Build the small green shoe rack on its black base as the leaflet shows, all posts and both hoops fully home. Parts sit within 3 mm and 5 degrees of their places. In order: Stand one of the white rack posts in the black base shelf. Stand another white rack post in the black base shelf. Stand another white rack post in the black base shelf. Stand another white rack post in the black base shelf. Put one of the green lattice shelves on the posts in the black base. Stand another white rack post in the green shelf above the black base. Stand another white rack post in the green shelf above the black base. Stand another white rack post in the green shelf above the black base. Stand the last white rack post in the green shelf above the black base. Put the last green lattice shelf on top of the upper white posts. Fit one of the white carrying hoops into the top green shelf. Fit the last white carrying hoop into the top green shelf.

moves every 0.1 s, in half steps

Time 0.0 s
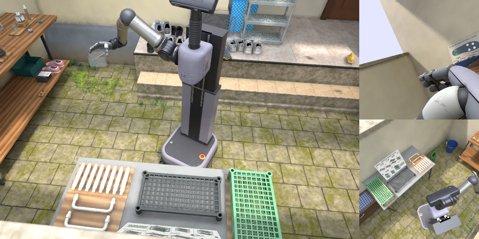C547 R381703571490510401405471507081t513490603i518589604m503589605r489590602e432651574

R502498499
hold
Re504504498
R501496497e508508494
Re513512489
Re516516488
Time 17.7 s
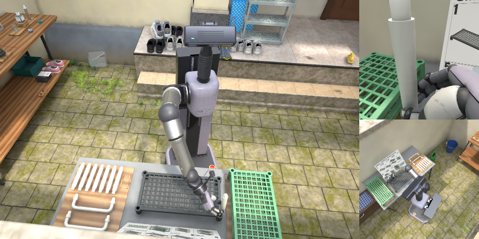C547 R551766361578562497496500400016t513524605i520553606m505553605r492537547e491685428

R502552500504502508500
R502546500
R500536500502502504500
R500528502
R500522502
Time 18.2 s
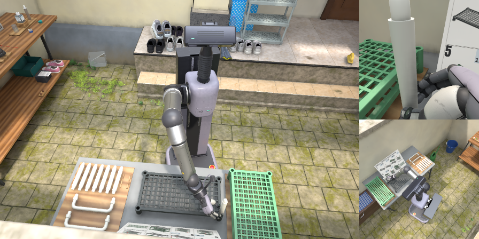C547 R551776361576565497495502400016t513524605i520553606m505553605r492537547e495690426

R502518502
R502516502
R500518502
R500522502
R500524502
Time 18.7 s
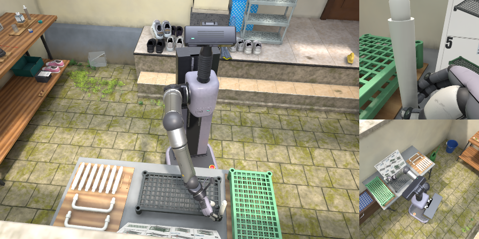C547 R551780361576565497495502400016t513524605i520553606m505553605r492537547e496694424

R502518502
hold
Rt500511497
Rt500512497
Rt500513496i499493498m500496498
Rt500510498i499495499m500497499
Rt500503500i500498500m500499500
R502502502500502502500t500499500i500501500m500501500
R502502502500504502500t500498500i500502500m500502500
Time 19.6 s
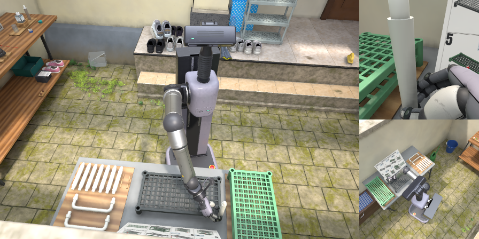C547 R551782360576565497494501400018t513523605i520554606m505553605r492537547e496695424

Rt500497500i500503500m500504500
R502502502500504500500t500496500i500504500m500505501
R498500502500504500500t500494500i500507500m500510501r500499504
R480498503m500511501r500497505
R458490503m500506500r500498505e478486503
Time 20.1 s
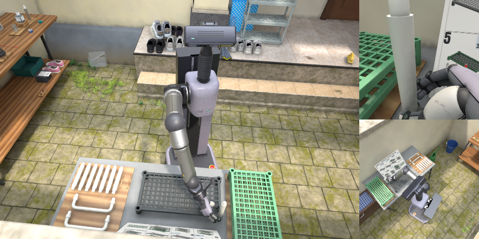C547 R550782361575566494491501400032t513517605i520561606m505562606r492535550e498694424

R438484506494492510500m500501500r500499504e462478507
R430480506485480518500t500500499r500500504e460476509
R428480510481474525500e458474511
R428478512479470527500m500499500e462472513
R425476516479470527500e466470515
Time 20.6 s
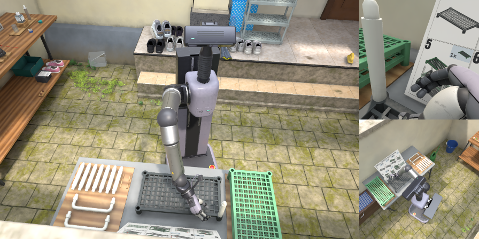C547 R535779362567574497505491401034t513516604i520562606m505563606r492534555e489689426

R423476520479470527500
R421478522479472527500
R421478526477472527500
R419480528477472527500
R415480529477472527500
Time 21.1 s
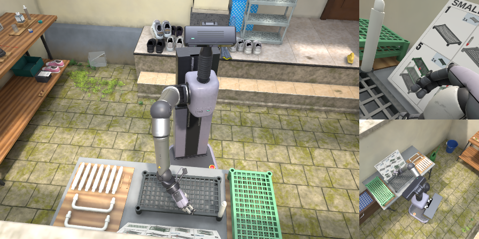C547 R516774366550586496530478407033t513516604i520562606m505562605r492534555e482682430

R411482531479472527500
R405484535479472527500
R403488537479472527500
R399490539477472527500
R395494539477472527500
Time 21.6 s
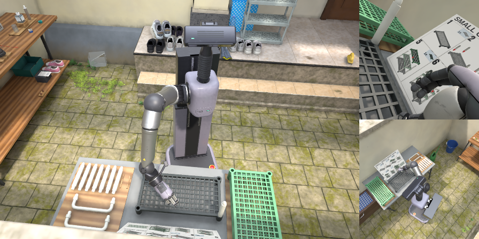C547 R496772373534593490552473419033t513516604i520562606m505562605r492534555e475677435

R391496541477472527500
R389498541477474527500
R385500543477474527500e451502523
R385502543477474527500e447506522
R383506544477472527500e447512520
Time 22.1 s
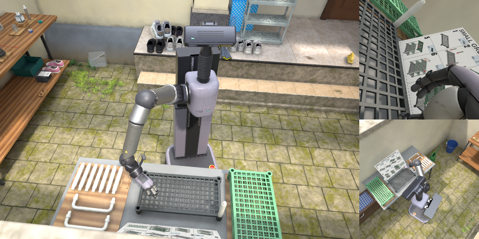C547 R471771381518596478573472437033t513516604i520562606m505562605r492534555e465676440

R385508543477472527500e449518518
R387510541477474527500
R389512539477474527500
R393512537475474527500
R401514535475474525500
